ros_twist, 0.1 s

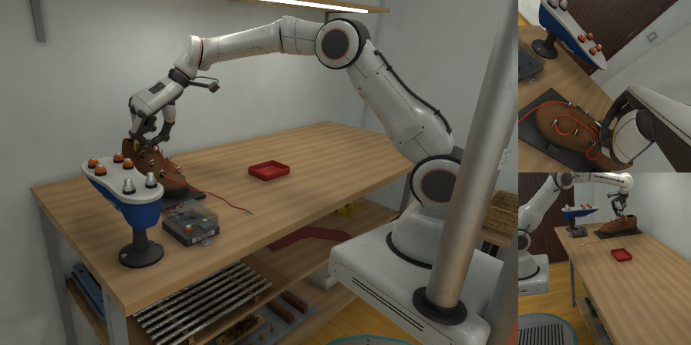R 687 408 125, 22 5 -98, -13 99 2, 0, tips 24 59 154, 26 79 156, 10 64 92, -14 60 81, -31 59 74. Base. Camera -268 726 445, 75 -55 -37, -58 -82 4

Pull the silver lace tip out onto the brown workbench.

twist: {linear: {x: 0.075, y: -0.049, z: 0.025}, angular: {x: 0.20, y: 0.28, z: -0.11}}
gripper: {position: 0.000}
thumb: {thumb_x: 0.000, thumb_y: 0.000, thumb_z: 0.000}
index: {index_x: 0.000, index_y: 0.000, index_z: 0.000}
middle: {middle_x: 0.000, middle_y: 0.000, middle_z: 0.000}
ring: {ring_x: 0.000, ring_y: 0.000, ring_z: 0.000}
little: {little_x: 0.000, little_y: 0.000, little_z: 0.000}
cmd_vel: {linear: {x: 0.000, y: 0.000}, angular: {z: 0.00}}
